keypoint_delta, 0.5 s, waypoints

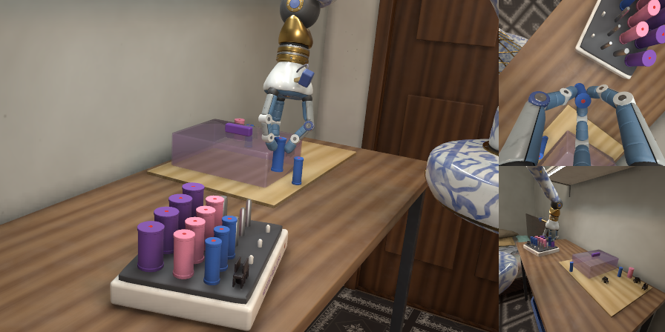R 72 282 992, -9 95 -30, -96 -1 28, 17, tips 0 -16 146, 15 9 146, -14 8 146. Base. Camera 445, 2 31 95, 100 -6 0

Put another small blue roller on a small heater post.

R428500308486500507514500499t500511495i489493494m510491494 B500500500
